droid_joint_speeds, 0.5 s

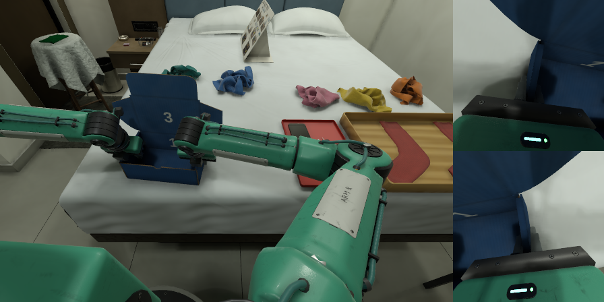R joints 74 39 -89 115 52 -83 81, 570 -133 723, 40 -2 -92, -4 -100 0, 9. L joints 84 33 -101 112 56 -75 84, 577 97 722, 41 -1 -91, -2 -100 0, 9. Torso joints 464. Base. Camera 99 -236 1262, 70 3 -72, 6 -100 2

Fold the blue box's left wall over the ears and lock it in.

[0.01, 0.00, 0.01, 0.03, 0.01, -0.02, 0.02, 0.71, 0.09, 0.02, 0.02, 0.08, 0.08, -0.05, 0.02, 0.71, 0.002, 0.000, 0.000, 0.000]
